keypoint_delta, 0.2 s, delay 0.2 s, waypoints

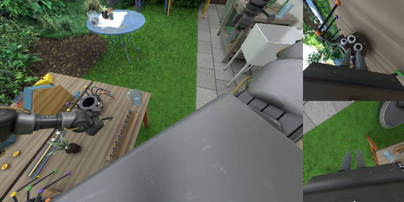R 429 291 586, -12 99 6, -45 0 -89, 16. L -392 631 327, -43 53 73, -32 67 -67, 17. Base. Camera 717, 0 84 54, 100 0 0

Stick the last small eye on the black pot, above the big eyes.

R501500500 L496500501504495506499505496 B500500500
